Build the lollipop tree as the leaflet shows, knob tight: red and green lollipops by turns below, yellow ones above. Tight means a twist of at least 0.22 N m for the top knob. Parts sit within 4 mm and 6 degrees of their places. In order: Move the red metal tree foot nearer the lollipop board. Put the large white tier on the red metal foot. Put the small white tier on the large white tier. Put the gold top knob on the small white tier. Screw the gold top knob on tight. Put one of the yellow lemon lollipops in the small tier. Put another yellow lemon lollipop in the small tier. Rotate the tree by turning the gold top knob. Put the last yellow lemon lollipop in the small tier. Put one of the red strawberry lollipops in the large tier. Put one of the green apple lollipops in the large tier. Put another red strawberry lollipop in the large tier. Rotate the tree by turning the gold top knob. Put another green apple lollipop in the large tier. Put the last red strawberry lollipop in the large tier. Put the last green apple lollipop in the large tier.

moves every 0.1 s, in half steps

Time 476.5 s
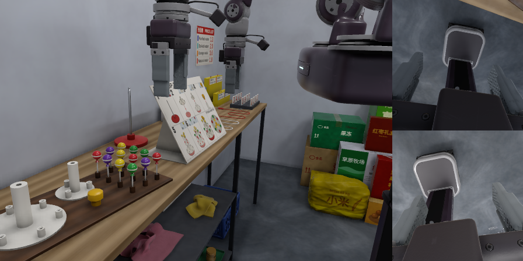C517 R531535478499600500527500596094e553413467 L490524394499600500527500596094e526410375

R502498499 L502498499
R502492499 L502492499
R501478498e500482500 L501478498e500482500
R501464498e498466501 L503464497e498464501
R501456498e498458501 L501456498e498458501
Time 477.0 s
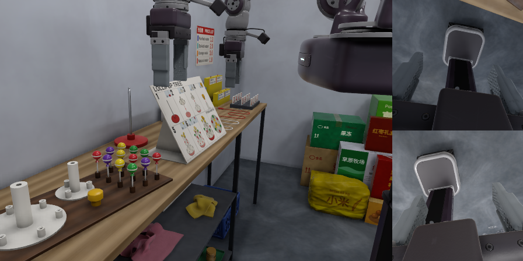C517 R531529478499600500527500596094e553408466 L490518394499600500527500596094e527406375

R502458499e498460501 L502458499e498460501
R502468499e495468503 L502468499e496468501
R502484499 Le496484501
L501496498
R501498498
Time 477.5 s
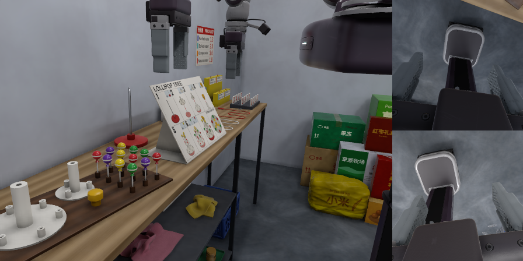C517 R531524479500600500527500596094e553402467 L489513394500600500527500596094e526399375

hold
hold
hold
B502499496
B505497488
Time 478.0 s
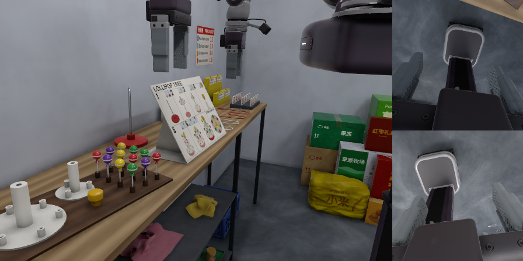C517 R532524479499600500528500596094e553402467 L490513394499600500528500596094e526399376

B508494479
B511491470
B514489462
B517486454
B520484447
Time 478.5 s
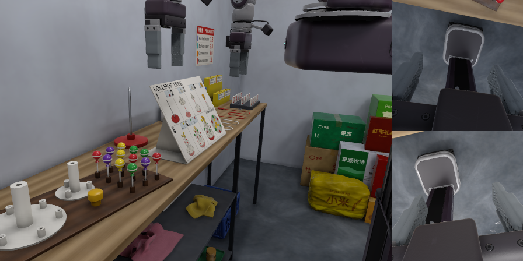C517 R539524495500600500542500591094e557402479 L485513418500600500541500591094e519399391

B522482440
B524480434
B526479430
B527478426
B528476423
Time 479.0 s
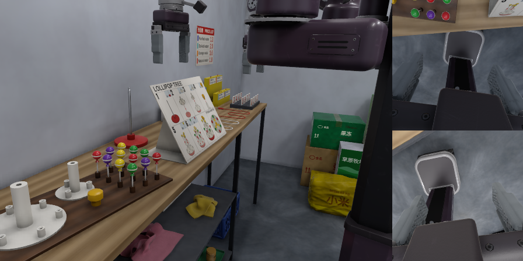C517 R555524519500600500562500579094e571402500 L484513457500600500562500579094e511399426

B529476421
B529476420
B529475420
B528476422
L504498498 B527477424
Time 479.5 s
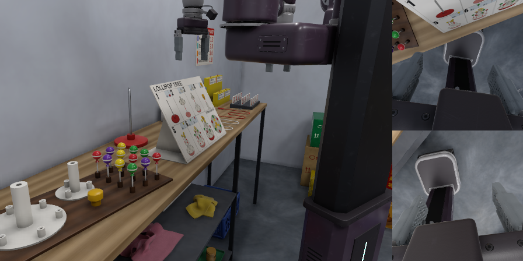C517 R587524545500600500584500554094e593401520 L500513510500600500584500554094e514399467

B526478428
B525479432
B523481437
B521483443
B518486450
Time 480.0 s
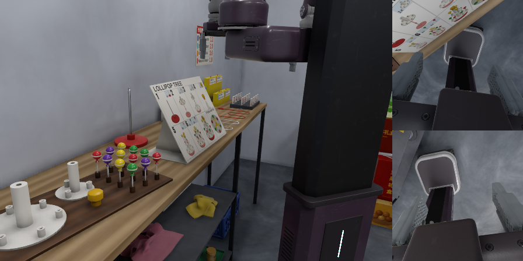C517 R616524557500600500595500532094e616401531 L522513543500600500595500532094e526399500

B516488458
B513490467
B509493475
B506495483
hold
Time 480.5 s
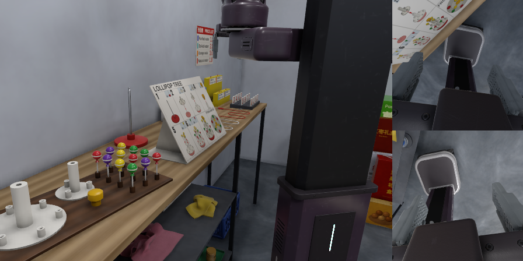C517 R628524559500600501598500522094e627401534 L534513555500600500597500522094e534399514

hold
hold
hold
hold
hold
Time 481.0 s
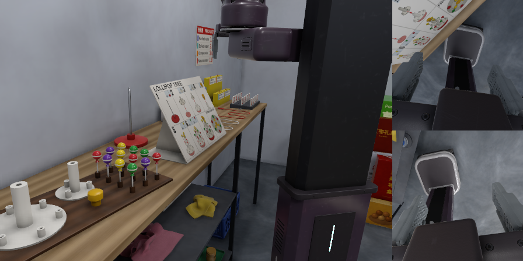C517 R627524559500600501598500522094e627402534 L533513555500600501598500522094e534399514

hold
hold
hold
hold
E511499
